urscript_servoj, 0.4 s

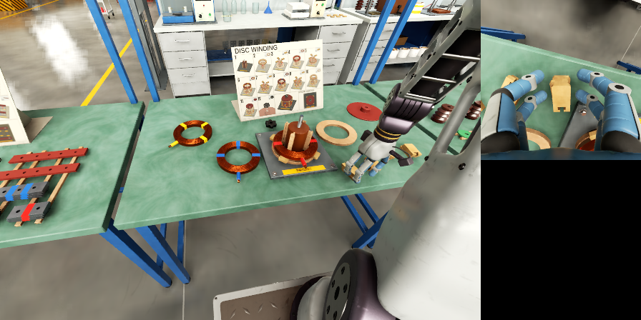R joints 39 27 122 0 31 -144, 638 -281 884, -1 1 -100, -27 96 1, 48, tips 18 -32 147, 18 32 147, -18 32 147, -18 -31 147. Torso joints 402. Base. Camera 294 176 1374, 68 -12 -72, -17 -99 0
servoj([0.6729, 0.4766, 2.1369, -0.0014, 0.5403, -2.5150])
rq_move(158)
set_thumb([0.018, -0.032, 0.147])
set_index([0.018, 0.032, 0.147])
set_middle([-0.018, 0.032, 0.147])
set_ring([-0.018, -0.031, 0.147])
set_torso([0.402])
set_base([0.000, 0.000, 0.0000])

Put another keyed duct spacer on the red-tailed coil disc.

servoj([0.6738, 0.5122, 2.1455, -0.0029, 0.4944, -2.5159])
set_ring([-0.018, -0.032, 0.147])
set_base([0.000, 0.000, 0.0001])
